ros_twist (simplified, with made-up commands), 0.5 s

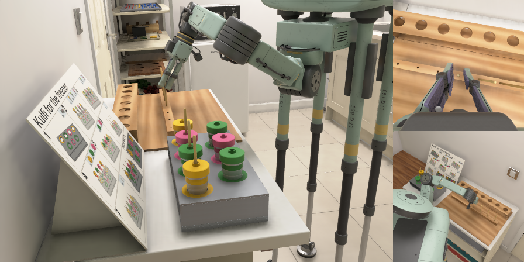R 509 -348 987, 46 -19 -86, -38 -92 0, 22. Base. Camera 1230 656 1296, -60 -71 -37, -75 66 -4

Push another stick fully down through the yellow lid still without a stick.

twist: {linear: {x: 0.000, y: 0.000, z: -0.037}, angular: {x: 0.00, y: 0.00, z: 0.00}}
gripper: {position: 0.000}
cmd_vel: {linear: {x: 0.000, y: 0.000}, angular: {z: 0.000}}
